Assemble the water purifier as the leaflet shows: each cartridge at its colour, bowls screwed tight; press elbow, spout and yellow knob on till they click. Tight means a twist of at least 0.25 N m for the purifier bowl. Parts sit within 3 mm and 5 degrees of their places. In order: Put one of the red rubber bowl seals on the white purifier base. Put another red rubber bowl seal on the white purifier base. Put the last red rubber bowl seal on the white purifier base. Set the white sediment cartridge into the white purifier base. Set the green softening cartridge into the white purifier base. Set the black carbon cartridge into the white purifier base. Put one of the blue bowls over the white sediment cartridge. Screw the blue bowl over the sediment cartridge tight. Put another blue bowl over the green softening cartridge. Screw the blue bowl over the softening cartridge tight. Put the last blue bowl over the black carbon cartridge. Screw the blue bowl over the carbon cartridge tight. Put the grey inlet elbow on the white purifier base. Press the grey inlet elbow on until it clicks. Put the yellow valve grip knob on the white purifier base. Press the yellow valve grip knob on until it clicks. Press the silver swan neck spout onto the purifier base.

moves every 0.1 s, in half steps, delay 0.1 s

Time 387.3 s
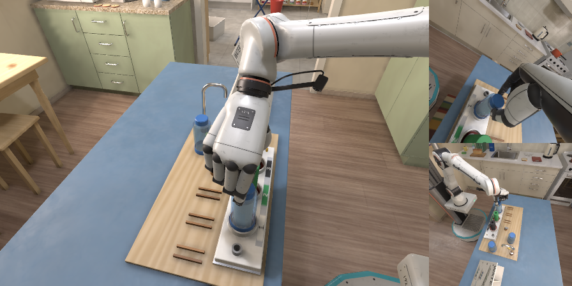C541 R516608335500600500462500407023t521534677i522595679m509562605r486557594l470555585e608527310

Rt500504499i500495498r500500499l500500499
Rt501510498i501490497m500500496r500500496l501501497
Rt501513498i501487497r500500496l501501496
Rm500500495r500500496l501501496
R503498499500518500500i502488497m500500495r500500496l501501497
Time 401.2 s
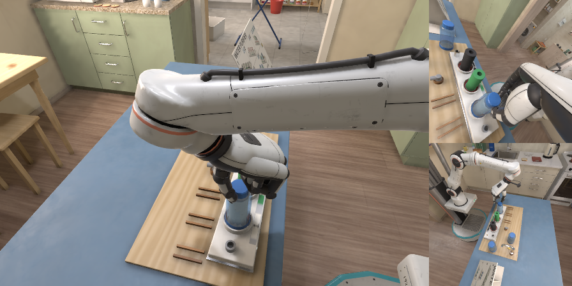C541 R516609334500600499592500539015t521539676i522588676m509564589r486561579l469560572e589535298

hold
Rt507518495i501491498
hold
R503498502500500500500
hold
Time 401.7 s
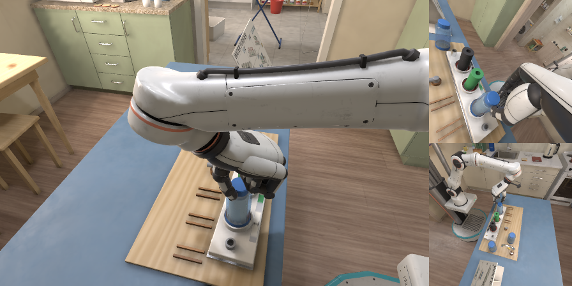C541 R516609334501600499593500538013t524541676i522588676m509564589r486561579l469560572e588536299

R502498504t505520495i501488497
hold
Rt503518495
R505496507502504501500t502508498i501495499
R504494509502508501500t500499500i500500499
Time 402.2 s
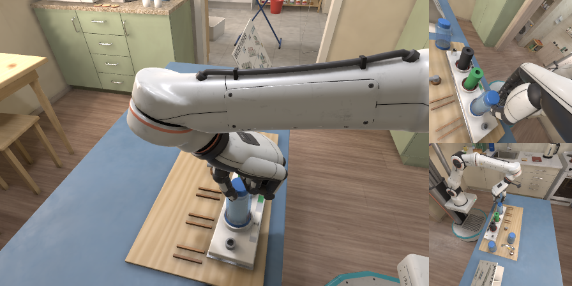C541 R516609334501600499593500538012t525543676i522587676m509564589r486561579l469560572e588536299

Ri500501500
R502496508501498503500t501499499i500502500
R501498505501472503500t502499499i500502500
R502498504502440501500t502498500i500503500
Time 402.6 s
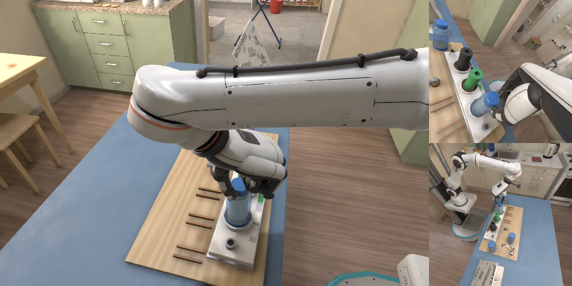C541 R516608335500600500592500539017t523539676i522590677m509564589r486561579l469560572e590535298

R503496502502424501500t501493501i500510501m500501504r501499502l499499502
R502496501502420501500t498492501i500512501m500498509r501497508l500497508
R500496500502420501500i500512501m500495509r500498506l500498505
R503496499502420501500t498498500i500503501m500498510r499498510l502498507
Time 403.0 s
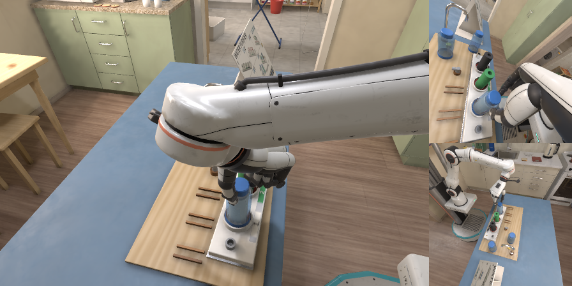C541 R516609335501600499556500583030t523531677i522602678m509563596r487558584l468557577e605526293

R504496498501440503500m500500507l502499505
Rt499500500m500501505r500500506l501499505
R502496501501496503500
R500498500i500497499r500500501l500500502
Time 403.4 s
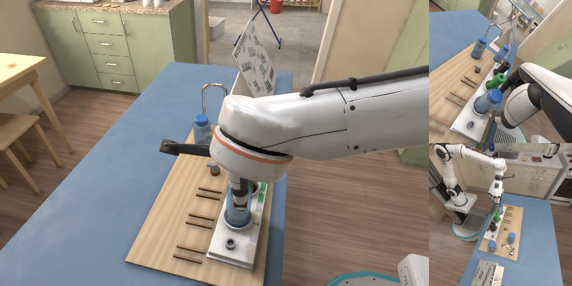C541 R516608335500600499525501597031t522530677i521605679m509561605r486557593l470556583e614523292

hold
Rt499505500i500498500
Ri500499500
Rt500504500i500499500
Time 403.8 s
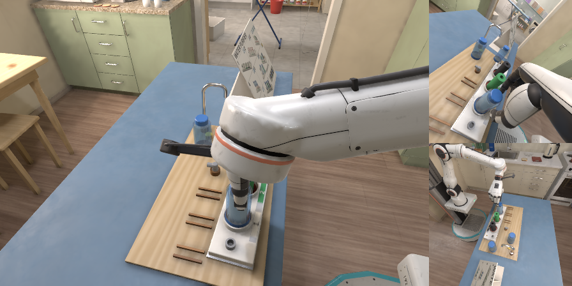C541 R516608335500600500525500597028t521534677i521605678m509561605r486557594l469556585e614523292

Rt500504500
hold
Rt500503500
Rt500503500
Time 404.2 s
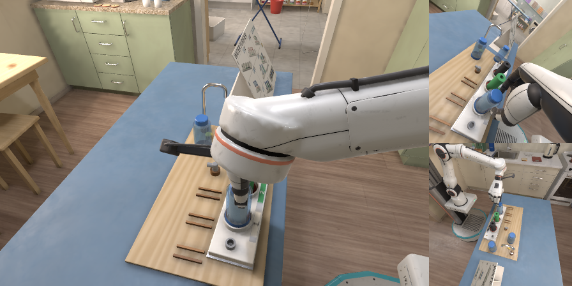C541 R516608335500600500525500597024t521538677i521605678m509561605r486557594l469556585e614523292

Rt500503500
Rt500503500
Rt500503500
Rt500503500
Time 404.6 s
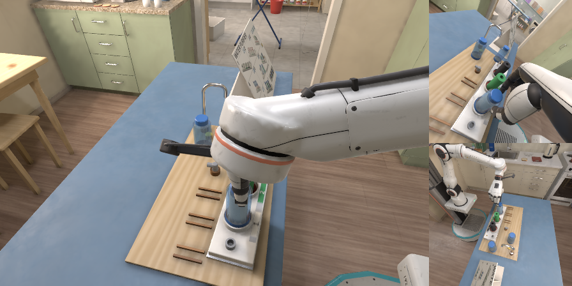C541 R516608335500600500525500597020t522542677i521605678m509561605r486557594l469556585e614523292

Rt500503500
hold
Rt499502500
Rt499503500
Rt500503500
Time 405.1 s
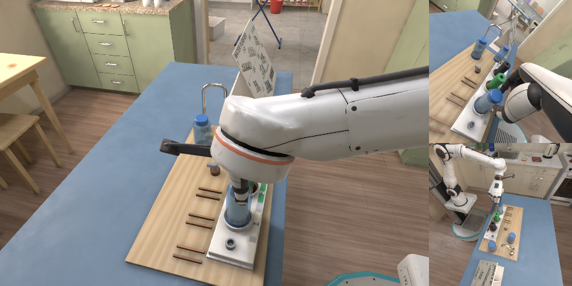C541 R516608335500600500525500597016t521546677i521605678m509561605r486557594l469556585e614523292

Rt500503500
Rt500503500
hold
Rt500503500
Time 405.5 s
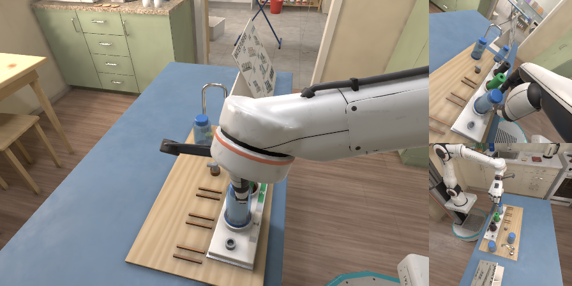C541 R516608335500600500525500597012t521550677i521605678m509561605r486557594l469556585e614523292

Rt500503500
Rt500499500i500498500
R502498501t501506497i502490498m500500498r500500498l501500498
Rt501514495i502482497m500500495r500500496l501500496
Rt502519493i503477495r500500496
Rm500500495r500500496l501501496
R500496500500506500500i503480496m500500496r500500496l501501496
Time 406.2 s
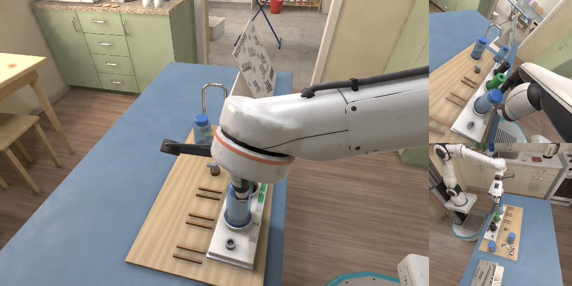C541 R516609335500600500526500597009t521552676i521603678m509562599r486557589l470556580e614523292

R500496500500518500500m500500496r500501496
R500496500500526500500m500500496r500501496l500501497
R502496501500528500500m500500496r500501496l500501497
R503496499500526500500t505518494m500500496r499501496l500501497
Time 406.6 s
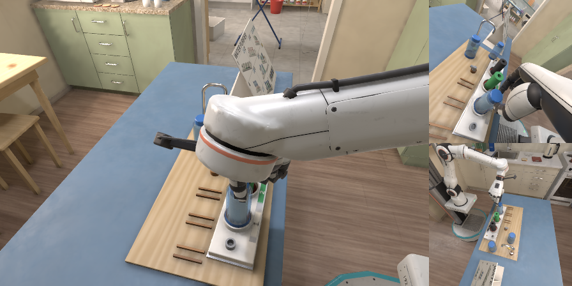C541 R515609335500600500541500591009t519552675i523602678m509562594r486558584l470558576e608525292

R503496499500528500500m500501496r499501497l500501497
R502496501500528500500
R501496503500528500500t505519494i501483496m500502498r500502498l500501498
R501498503500528500500
